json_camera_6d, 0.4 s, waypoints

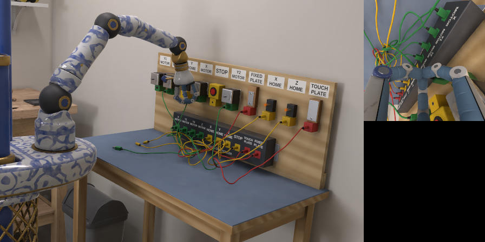R 26 -76 1985, 17 93 32, 78 -33 54, 0, tips 0 -11 131, 6 0 134, -8 1 134. Base. Camera 582, 7 -97 -23
{"arm": {"position": [0.026, -0.076, 1.985], "rotation": [-0.603, -0.157, 0.782, 0.779, -0.326, 0.535], "gripper": 0.000, "thumb": [0.000, -0.011, 0.131], "index": [0.006, 0.000, 0.134], "middle": [-0.008, 0.001, 0.134]}, "base": [0.000, 0.000, 0.000]}

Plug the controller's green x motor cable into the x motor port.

{"arm": {"position": [0.026, -0.076, 1.985], "rotation": [-0.602, -0.157, 0.783, 0.780, -0.325, 0.535], "gripper": 0.000, "thumb": [0.000, -0.007, 0.128], "index": [-0.007, -0.004, 0.125], "middle": [0.005, -0.003, 0.124]}, "base": [0.000, 0.000, 0.000]}
